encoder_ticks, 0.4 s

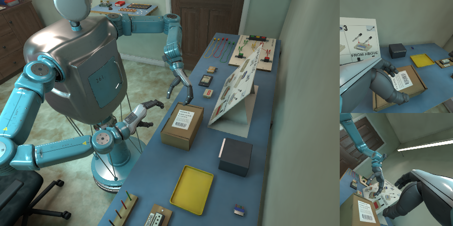R joints 62 71 -72 117 5 20 67, 470 -140 221, 34 71 -62, 28 55 79, 70, tips 15 4 125, 21 89 126, 4 89 125. L joints 88 42 -87 113 62 -49 98, 495 24 170, -18 -67 -72, -97 0 24, 64, tips 15 -7 125, 21 -86 125, 4 -86 125. Torso joints 297. Base. Camera 776 -613 783, -32 63 -71, 92 39 -6
2754,2855,1232,3374,2102,2275,2811,70,15,4,125,21,89,126,4,89,125,3046,2523,1053,3335,2756,1493,3160,64,15,-7,125,21,-86,125,4,-86,125,297,0,0,2048

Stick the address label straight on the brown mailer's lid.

2755,2856,1231,3375,2102,2275,2812,70,15,4,125,21,89,126,4,90,125,3111,2704,1076,3383,2960,1495,2974,64,16,-7,125,21,-85,125,4,-86,125,296,0,0,2048
